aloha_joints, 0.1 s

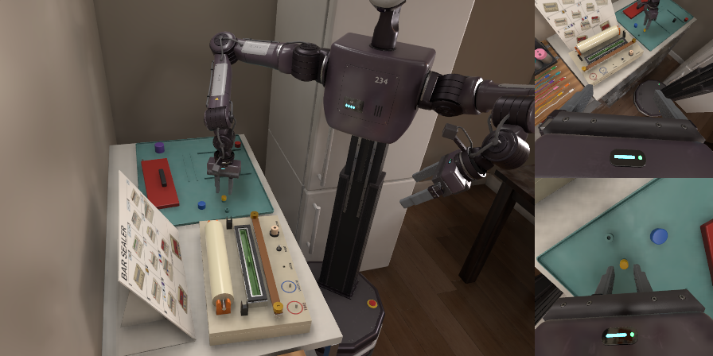R joints 86 90 -121 117 -58 -15 93, 302 -397 937, 0 0 -100, 34 -94 0, 34. L joints 138 66 -126 102 -62 54 49, 469 217 1288, -2 -67 -74, -100 3 0, 110. Torso joints 879. Base. Camera 1319 244 1830, -75 -35 -57, -46 89 6
[2.407, 1.145, -2.204, 1.787, -1.088, 0.934, 0.848, 1.00, 1.506, 1.566, -2.104, 2.035, -1.021, -0.258, 1.615, 0.31, 0.879, 0.000, 0.000, 0.000]

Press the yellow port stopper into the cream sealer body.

[2.407, 1.144, -2.204, 1.786, -1.087, 0.934, 0.848, 1.00, 1.488, 1.551, -2.114, 2.019, -0.991, -0.261, 1.610, 0.31, 0.879, 0.000, 0.000, 0.000]
